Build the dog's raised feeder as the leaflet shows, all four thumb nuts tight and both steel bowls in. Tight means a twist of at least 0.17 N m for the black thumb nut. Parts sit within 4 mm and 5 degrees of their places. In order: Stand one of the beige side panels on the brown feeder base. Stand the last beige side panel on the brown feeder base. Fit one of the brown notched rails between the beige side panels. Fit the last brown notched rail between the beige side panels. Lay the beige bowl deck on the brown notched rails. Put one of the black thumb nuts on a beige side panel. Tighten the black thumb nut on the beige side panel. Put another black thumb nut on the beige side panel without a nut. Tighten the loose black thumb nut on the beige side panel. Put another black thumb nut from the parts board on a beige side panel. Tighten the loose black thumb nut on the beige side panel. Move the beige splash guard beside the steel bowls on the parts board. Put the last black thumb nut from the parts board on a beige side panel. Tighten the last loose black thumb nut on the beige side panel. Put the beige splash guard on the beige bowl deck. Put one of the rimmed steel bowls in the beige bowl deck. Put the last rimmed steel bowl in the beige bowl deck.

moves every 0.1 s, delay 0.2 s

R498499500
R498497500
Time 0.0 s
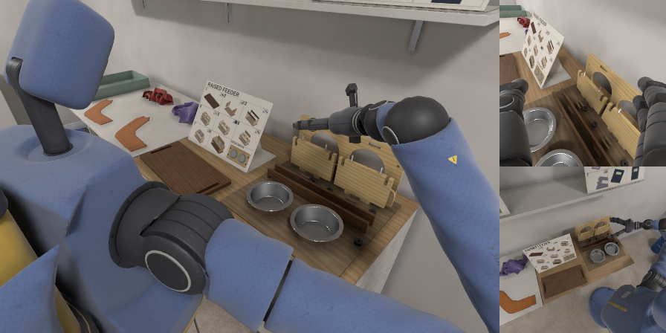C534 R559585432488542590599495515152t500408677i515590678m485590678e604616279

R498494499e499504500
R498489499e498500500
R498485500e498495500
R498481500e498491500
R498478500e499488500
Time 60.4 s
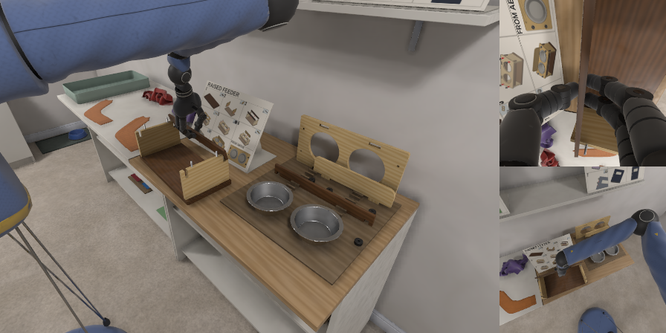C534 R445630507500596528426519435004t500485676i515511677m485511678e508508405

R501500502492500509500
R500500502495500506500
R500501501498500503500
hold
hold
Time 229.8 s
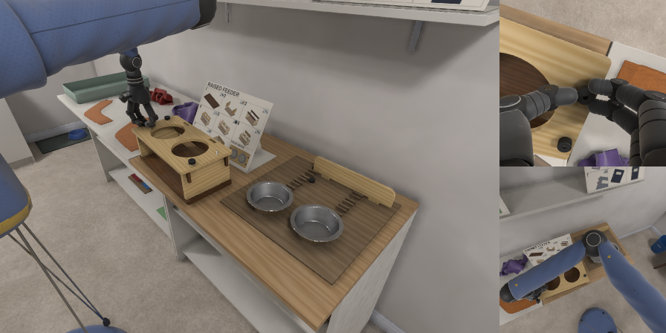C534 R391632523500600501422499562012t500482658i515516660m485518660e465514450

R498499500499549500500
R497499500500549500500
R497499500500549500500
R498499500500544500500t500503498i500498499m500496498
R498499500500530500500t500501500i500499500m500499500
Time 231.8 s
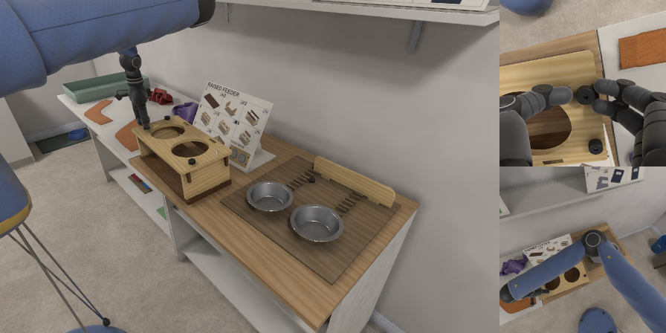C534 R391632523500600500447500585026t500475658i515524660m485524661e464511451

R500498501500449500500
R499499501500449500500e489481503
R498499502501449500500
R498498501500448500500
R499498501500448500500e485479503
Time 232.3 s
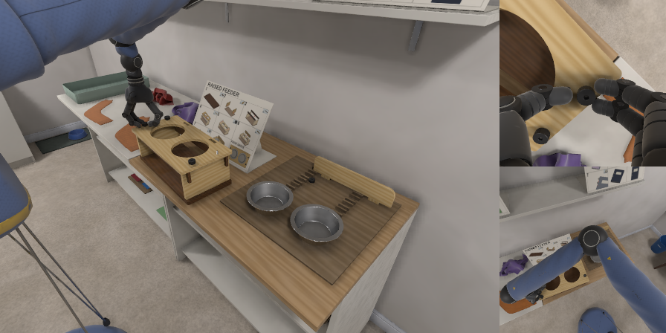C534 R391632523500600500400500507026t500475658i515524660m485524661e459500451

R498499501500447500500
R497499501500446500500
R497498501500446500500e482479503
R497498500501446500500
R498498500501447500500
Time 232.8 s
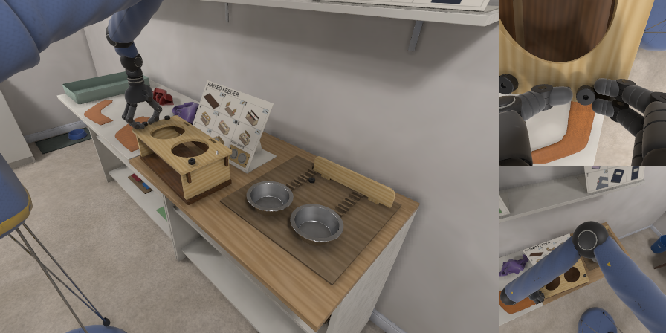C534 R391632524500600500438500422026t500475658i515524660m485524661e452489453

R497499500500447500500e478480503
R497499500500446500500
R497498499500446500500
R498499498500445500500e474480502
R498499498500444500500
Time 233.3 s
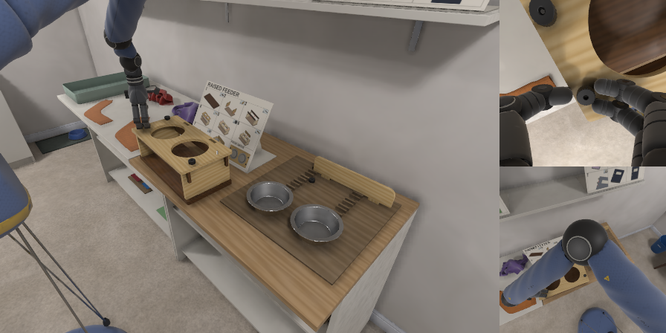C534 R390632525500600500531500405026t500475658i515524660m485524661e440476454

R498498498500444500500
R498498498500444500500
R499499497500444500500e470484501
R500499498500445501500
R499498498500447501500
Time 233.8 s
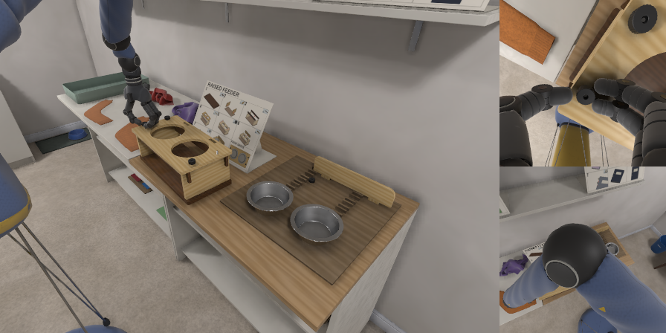C534 R389632524501600500597499477026t500475658i515524660m485524661e426465454

R499498497500454500500t500505500i500495500m500494499e483495501
R500499498501468500500e499501501
R500499499500482500500i500495500e511507501
R501499499500492500500t500503500i500495500m500501500
Ri500495500m500502500
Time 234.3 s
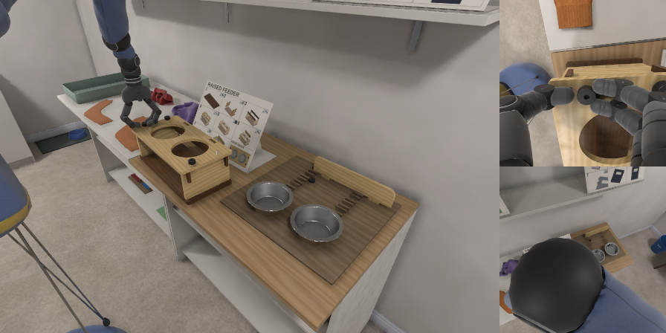C534 R389632523500600500581500559019t500479658i515521660m485520660e415459454

Rt500498500i500500499m500499500
R498499499t500500499i500499499m500497499
R498499499500505500500t500502498i500497498m500495499
R498499500500523500500t500502499i500497499m500497499e523514502
R498499501500542500500t500502499m500497499
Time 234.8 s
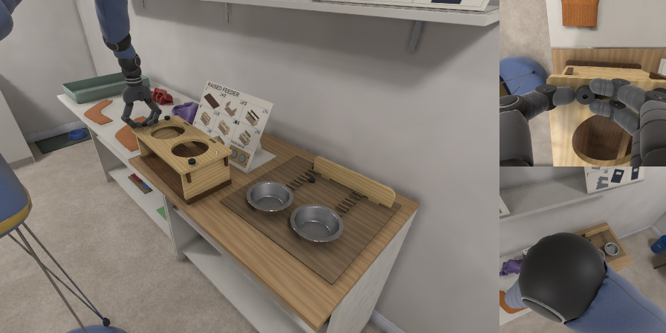C534 R390632523500600500576500565017t500479658i515518660m485519660e417460454

R499499501500553500500t500502499i500497498m500496498
R499499501500556500500
R499499501500557500500t500503498m500496498
R499499501500557499500t500504498i500496499m500494498e525524501
R499499501500556499500
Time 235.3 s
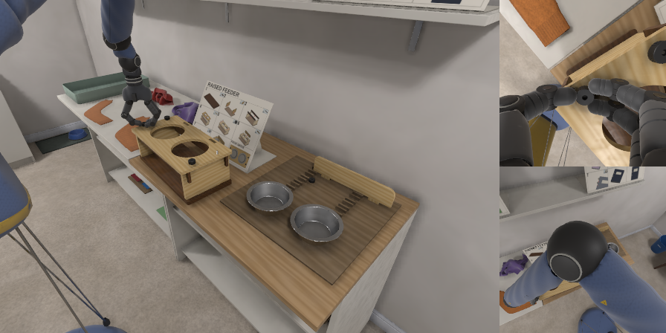C534 R389632524500600500600500499014t500481657i515516659m485518659e432468454

R499499501500554500500t500504499
R499499501500554500500e521525500
R500499501500554499500
R500499501500554499500
R500499501500554500500
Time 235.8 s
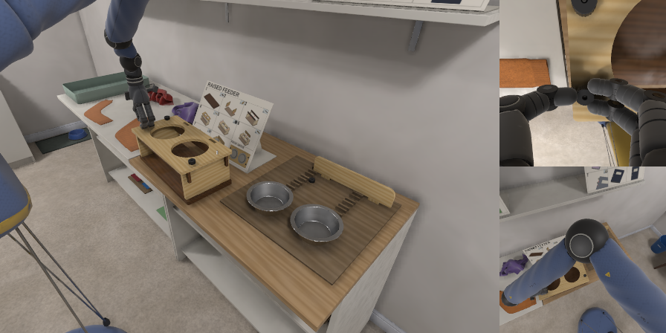C534 R390632524499600500551500414012t500482657i515516660m485517660e445480453

R500499501500553500500e515525500
R500499500500554499500
R500499500500553499500
R500499500500552500500e512524499
R500499500500552500500
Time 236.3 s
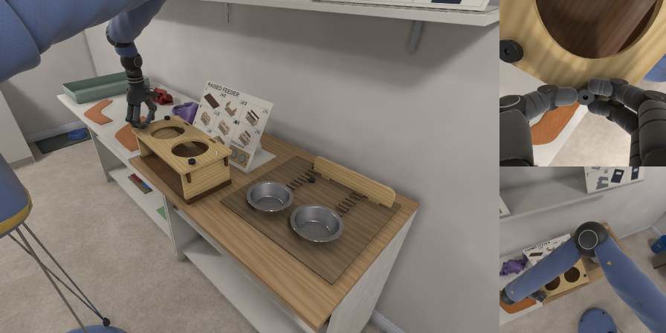C534 R391632524500600500457500410012t500482657i515516660m485518660e455492452

R499499499500552500500
R499499499500551500500e509523499
R499499499500551500500
R499499499500551499500
R499499499500551500500e504520500
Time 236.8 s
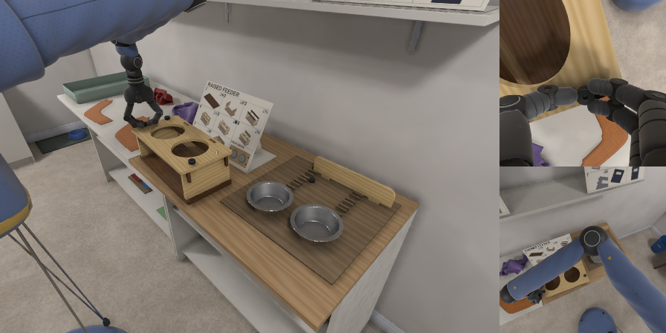C534 R391632524499600501401500483012t500482657i515516660m485517660e462504451

R499499499500552500500
R499499499500551500500
R498499499500550500500
R498499499500549500500e501516500
R498499499500549500500
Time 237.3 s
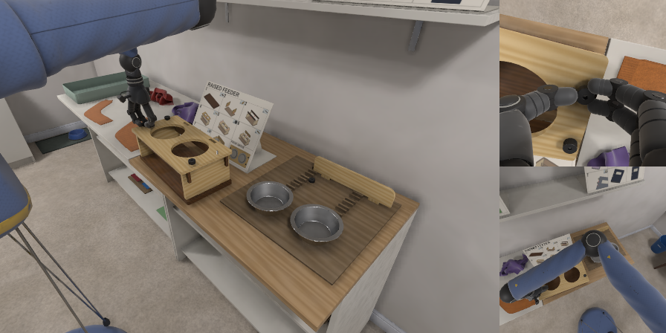C534 R391632523500600501428500570012t500482658i515516660m485517660e465515450

R498499499500549500500
R498499500500550500500
R498499500500548500500i500497499m500495498e500515501
R498499499500537500500t500501499i500499499m500498499e499502501
R498499499500522500500t500499500i500501500m500501500
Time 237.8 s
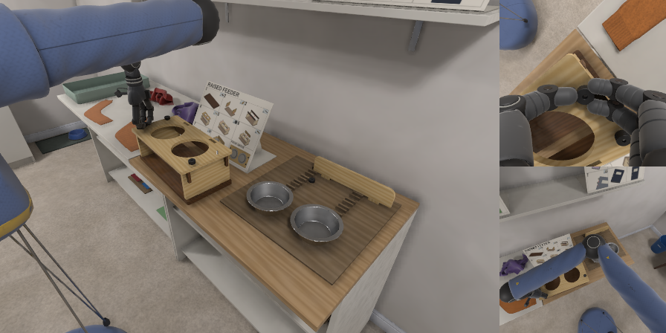C534 R390632523500600500510500599012t500482658i515515660m485517660e466524450

R498499499500510500500t500498500i500502500m500502500
R499499499t500497500i500503500m500503500e499489501
Rt500496500i500504500m500504500
Rt500496500i500507500m500505500
Ri500506500m500503500
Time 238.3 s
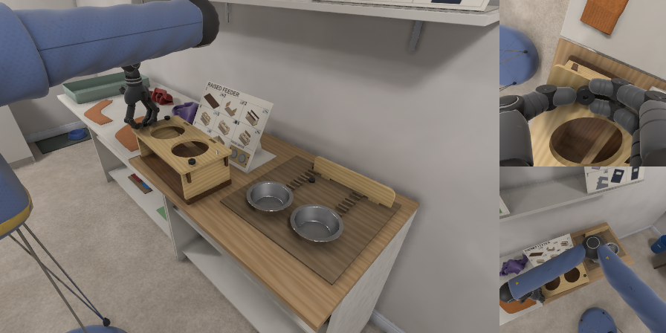C534 R390632523500600500547500588016t500480658i515517660m485519660e466523450

R498499500500500500500t500498501i500504500
R498499500500493500500i500501500
R499499500500474500500
R500498499500458500500
R500498499500451500500e495483502
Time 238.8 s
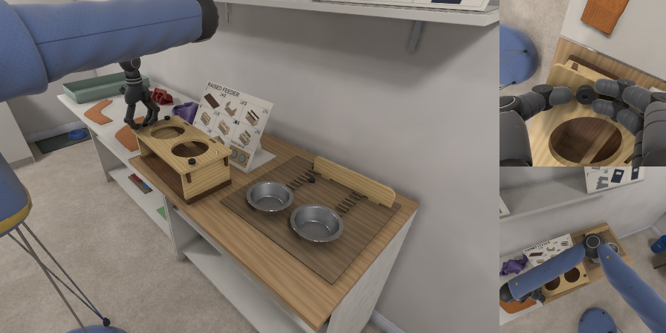C534 R390632523500600500544500590026t500475658i515524660m485523660e466521450

R500499500500449500500
R500499501500448500500
R501498501500448500500e495481501
R501498500500449500500
R500498501500449500500
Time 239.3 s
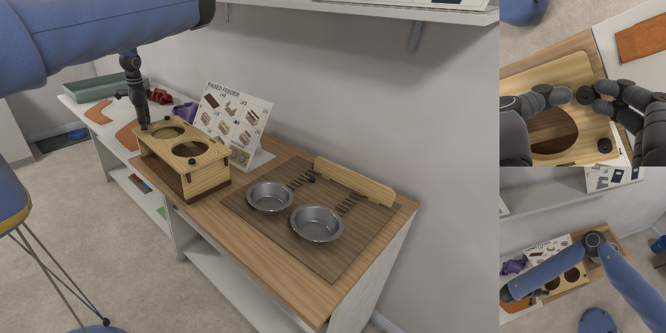C534 R391632523500600500460500592026t500475659i515524660m485523660e464513451

R499499501500449500500e491483503
R500499502500449500500
R499499501500448500500e489480503
R499499501500449500500
R498498501501449500500e487480503
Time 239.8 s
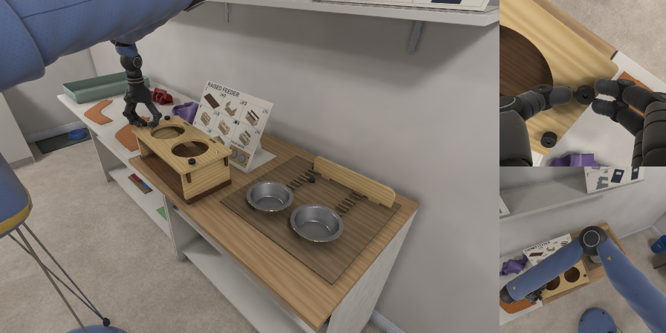C534 R391632523500600500402500521026t500475659i515524660m485523660e460502451

R498498501500448500500
R498498501500447500500
R498499501500447500500e483480503
R497499501500446500500
R496499500500446500500e479478503
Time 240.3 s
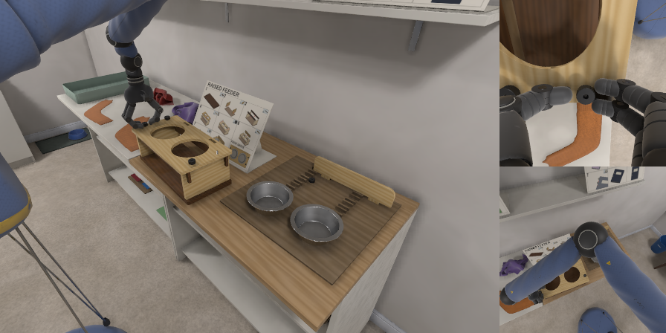C534 R391632524500600500426500433026t500475659i515524660m485523660e454491453

R497498500501447500500e480478502
R497498500501446500500
R498498500500446500500
R497499499500445500500e475480502
R497498499500445500500
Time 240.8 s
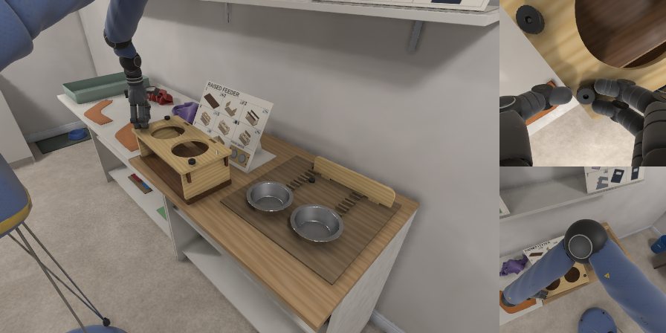C534 R390632525500600500515500401026t500475659i515524660m485523660e442478454

R497499497500444500500
R498499497500444500500
R499498498500444500500e471483501
R499498498500444500500
R499498498500445500500
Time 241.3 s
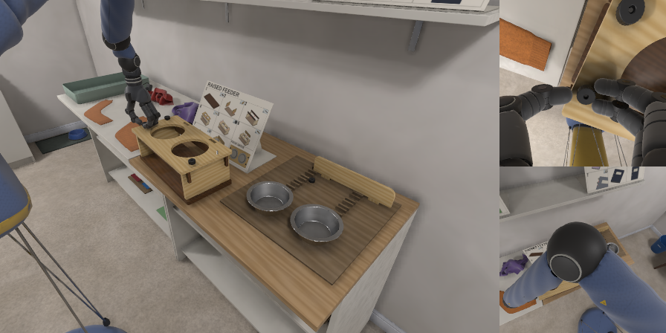C534 R389632524501600500592500462026t500475659i515524660m485523660e429467454

R499499498500448500500
R500499498500456500500t500506500i500495500m500495500e486496501
R500499498500471501500e503503501
R500499498500485501500i500495500m500495500e513507501
R500499499500494500500t500503500i500495500m500499500
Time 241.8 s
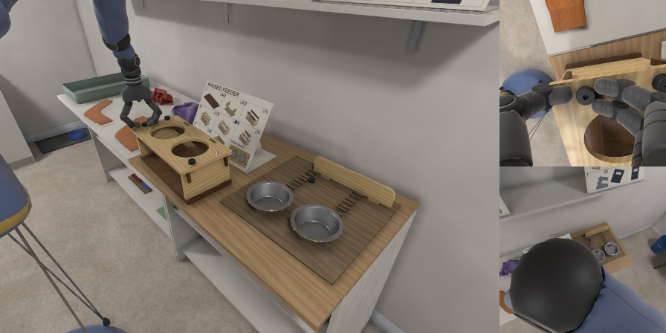C534 R389632523501600500585499553025t500476659i515523660m485523660e414459454

Rt500498500i500495500m500501500
Ri500495500
Rt500500499i500500499m500498499
Rt500503498i500498498m500496498
Rt500505498i500497498m500494498
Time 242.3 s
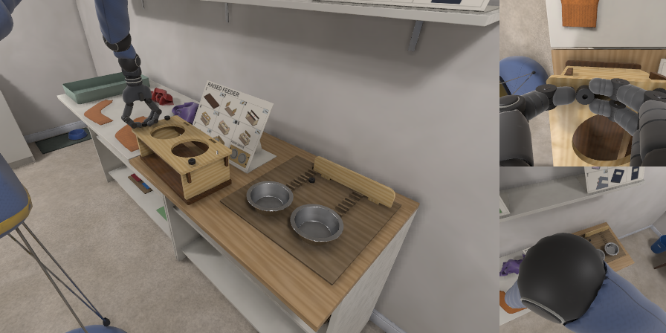C534 R390632523500600500576500564017t500479659i515517661m485520660e417460454

R499499499500513500500i500497498m500496498e516510501
R498499500500533500500t500502499i500498499m500497499
R499499501500548500500t500502499i500498499
R499498501500554500500i500497499m500496499
R499498501500556500500t500503498
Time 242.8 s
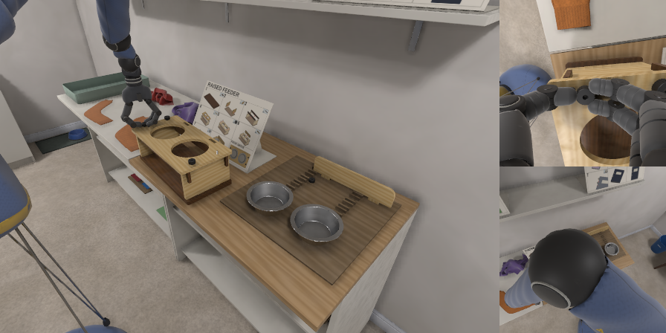C534 R389632523500600500589500546014t500481658i515517660m485518660e422463454

R499499501500556500500i500497498m500496498
R499499501500557499500t500505498i500495498m500494498
R499499501500555499500
R499499501500554500500e521525501
R500499501500554500500
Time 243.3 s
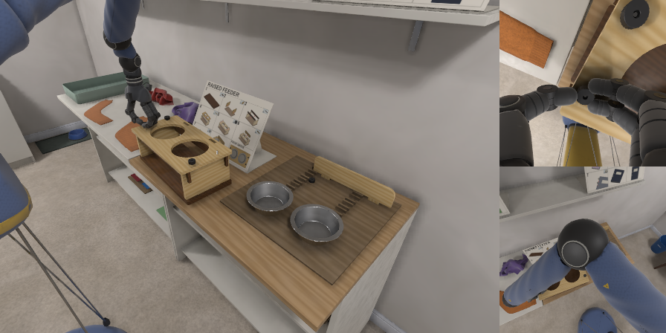C534 R390632524500600500586500449013t500481657i515516659m485518660e439474454

R500499501500554500500
R500499501500553499500i500496498
R500499501500553499500e515525500
R500499500500554500500
R500499500500554500500e514524499
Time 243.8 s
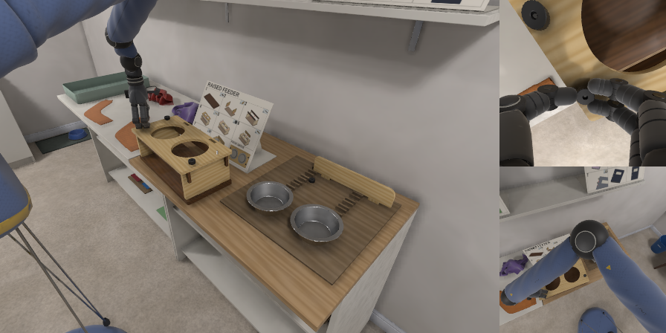C534 R390632524500600500505500400012t500482658i515516660m485517660e451487453

R500499500500553500500
R499499500500552499500
R499499499500551499500e508522500
R499499499500551500500
R499499499500551500500
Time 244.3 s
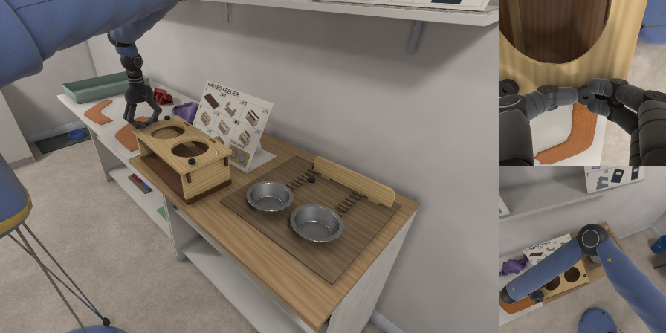C534 R391632524500600500420500440012t500482658i515516660m485517660e459499452

R499499499500552500500e507521499
R499499499500552500500
R498499499500551500500
R498499499500551500500
R498498499500550500500e504518499
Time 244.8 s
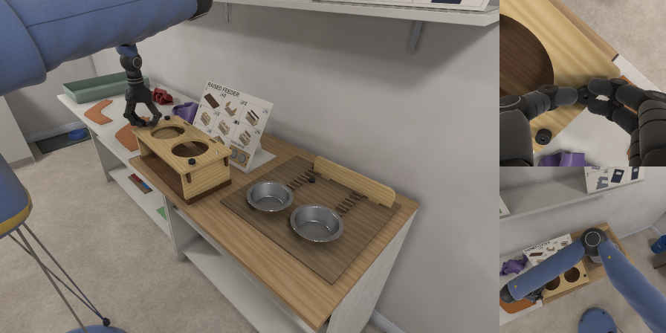C534 R391632523500600501405500530012t500482658i515516660m485517660e464509451

R498499500500550500500
R498499500499549500500
R498498500500549500500e502517500
R497499500500549500500
R497499500500549500500e500515501
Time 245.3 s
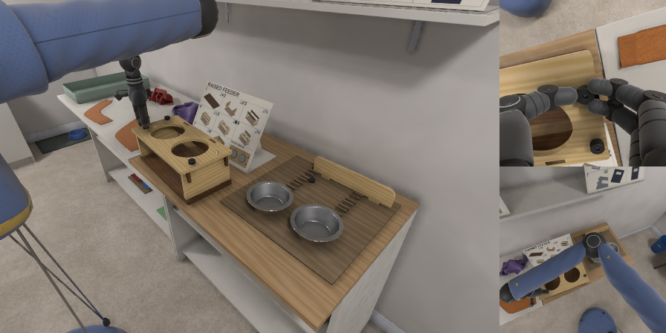C534 R391632523500600500466500594012t500482658i515516660m485517660e466520450

R497499500500544500500t500503499i500498499m500497498
R498498500500530500500t500501500i500500501m500499500e499496502
R498498499500516500500t500499500i500502500m500501500
Rt500497500i500503500m500502500e499490501
Rt500496499i500504499m500504499
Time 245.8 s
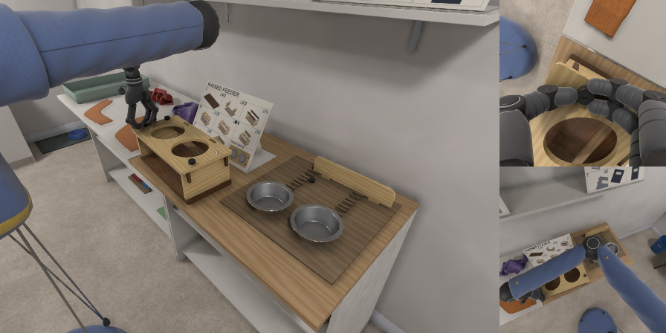C534 R390632523500600500542500591013t500481658i515516660m485517660e466525450

R499499500t500494500i500507500m500505500
Rt500496500i500506500m500504500
R499499500500497500500i500504500
R499499499500480500500i500501500
R499500499500462500500e498489501
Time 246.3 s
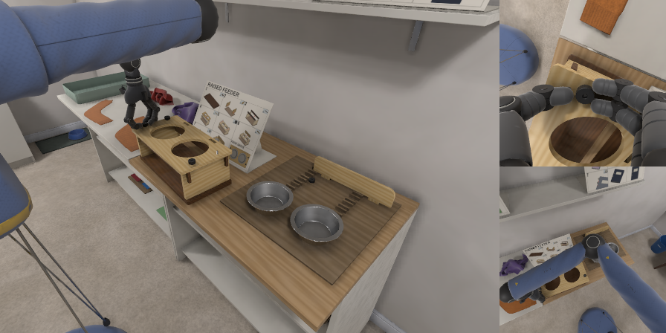C534 R390632523500600500547500588025t500476658i515523660m485523660e466522450

R500499499500452500500
R500498500500449500500e495482502
R500499500500449500500
R501499500500449500500
R501499500500448500500e495482501
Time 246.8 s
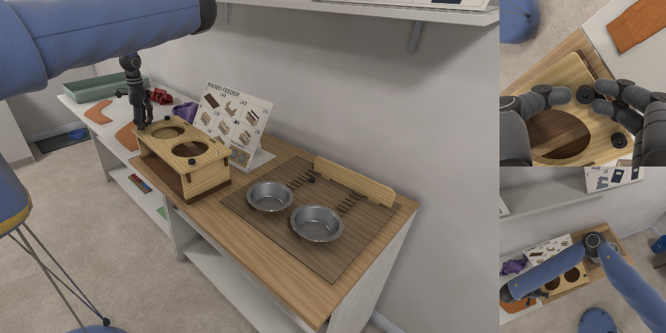C534 R390632523500600500484500599026t500475658i515524660m485523660e465515450

R500498501500449500500
R500498501500449500500e492480502
R499499501500449500500
R499499502500449500500e489480503
R499499502500449500500
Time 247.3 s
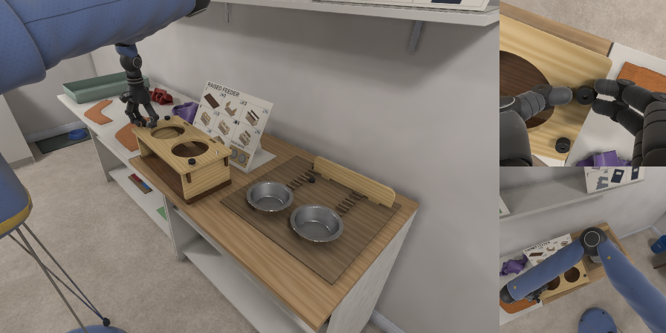C534 R391633523500600500411500545026t500475658i515524660m485524660e462505451

R499498501500449500500
R498498501500448500500e487479502
R498499501500446500500
R498498501500446500500
R497498500500447500500e482479503
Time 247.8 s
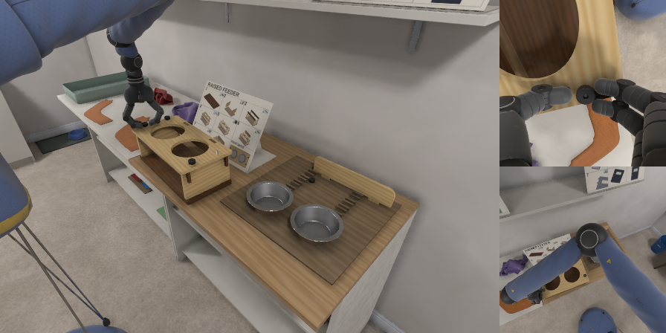C534 R391633524500600500411500454026t500475658i515524660m485524660e455494452

R497499500501446500500
R497499500501446500500
R497499500500447500500e478480503
R497498500500447500500
R497498500500446500500
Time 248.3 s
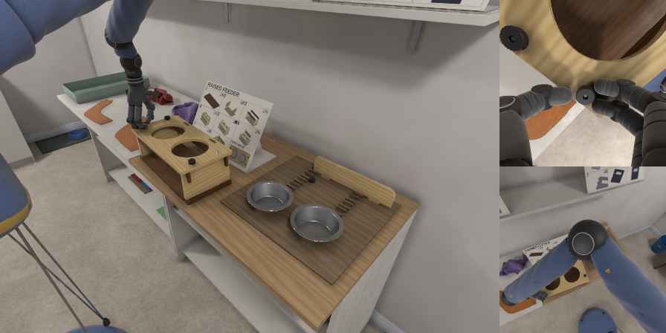C534 R390633525500600500491500400026t500475658i515524660m485524660e446482453

R498498498500445500500e475481502
R498499498500444500500
R498498498500444500500e472481501
R498499498500444500500
R499499497500444500500
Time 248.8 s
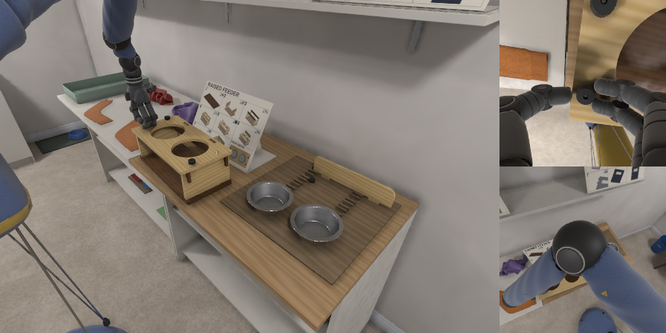C534 R390632524500600500579500439026t500475658i515524660m485524660e432469454

R500499497500445500500e471486501
R500498498500448500500
R499498498500452501500t500505501i500496500m500495500e482494501
R500499498500466501500i500495500e500502501
R500499498500480500500t500505500i500495500m500495500e511507501
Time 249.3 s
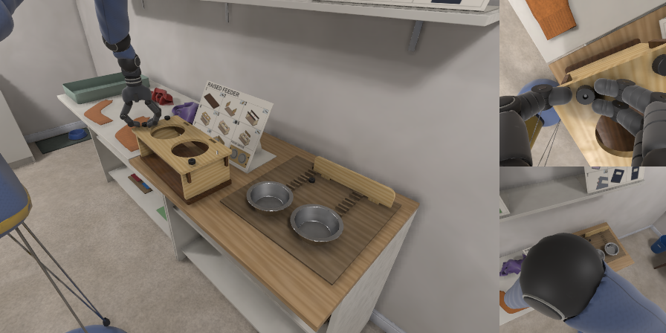C534 R389633523501600500594499534026t500475658i515524660m485524660e416460454

R500499499500492500500t500504500i500495500m500500499
R499499499500498500500i500495500m500501500
Rt500498500i500499500m500499500
Rt500503497i500496498m500494498
Rt500509494i500492495m500489496
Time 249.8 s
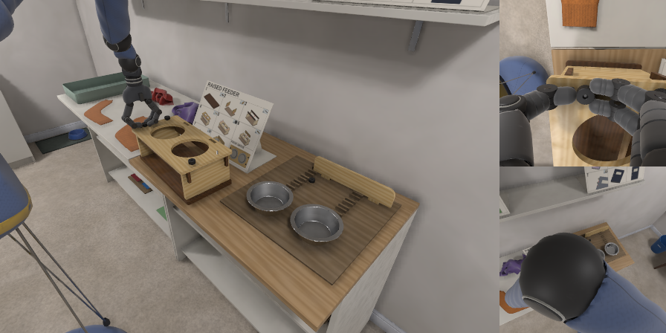C534 R390632523500600500576500564016t500481659i515518660m485520660e417460454

Rt500512493i500489494m500488494
R498499500500511500500t500512493i500489494m500489494e521513502
R498499500500530500500t500510495i500490496m500490496e554533501
R499498501500546500500e567546500
R500498501500553500500t500511494i500490495m500489495
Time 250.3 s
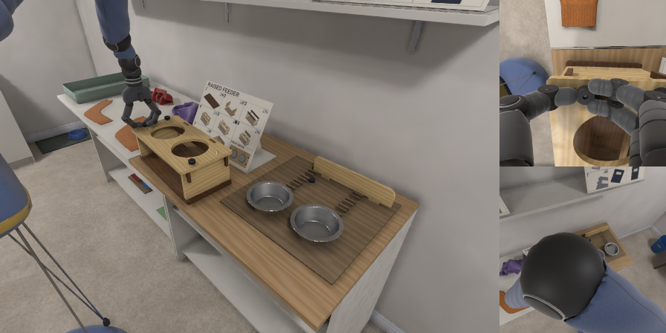C534 R389633523500600500580500560011t500483657i515516659m485517659e420462454

R499499502500556500500t500512493i500488494m500487494
R498498502500556499500t500513493m500488494
R498498501500556499500i500489495
R499499501500555500500
R500499502500555500500
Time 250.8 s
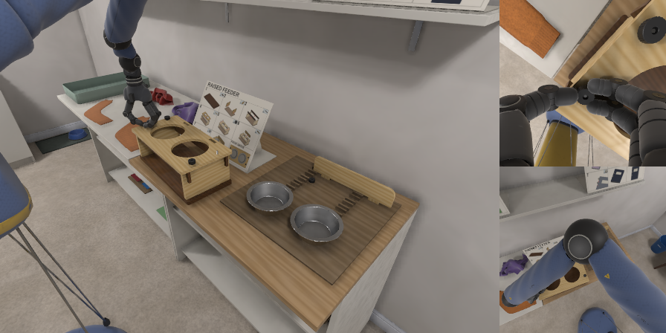C534 R389632524500600500596500472011t500483657i515515660m485516660e444479454

R500499501500554500500
R500499501500553500500e513524500
R500499501500552499500
R500498501500552499500
R500499500500549500500
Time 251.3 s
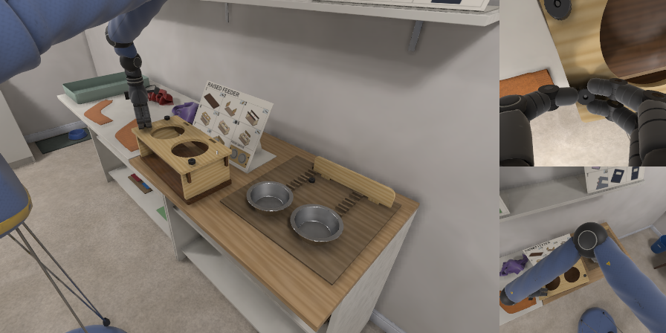C534 R390633524499600500528500404010t500483657i515515660m485517660e454493453

R500499500500546500500e507514499
R500498500500546500500
R499498499500550499500e505516500
R500499499500552500500
R500499499500551500500
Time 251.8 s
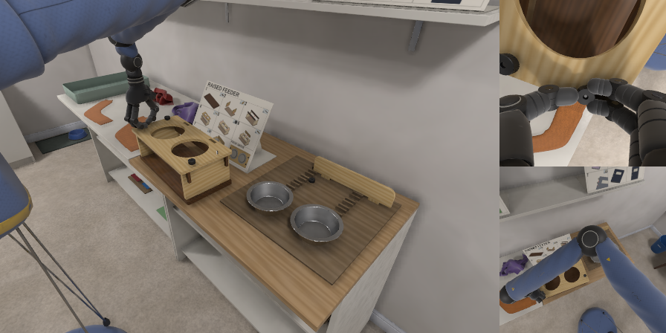C534 R391633524500600500443500418010t500483657i515515660m485517660e459502452

R499498499500546500500e503513500
R499498499500536499500e497495501
R499498500500524499500
R499498500500512500500e498498501
hold
